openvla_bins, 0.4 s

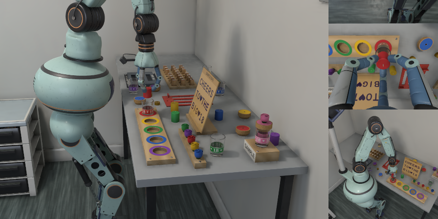R -69 -86 1487, -1 93 36, 36 -34 87, 27, tips 0 -21 146, 18 10 146, -21 12 146. Base. Camera 594, 1 -93 -37

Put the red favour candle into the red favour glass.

129 137 132 128 128 128 22 128 128 128 128 128 128 128 128 128 128 128 128
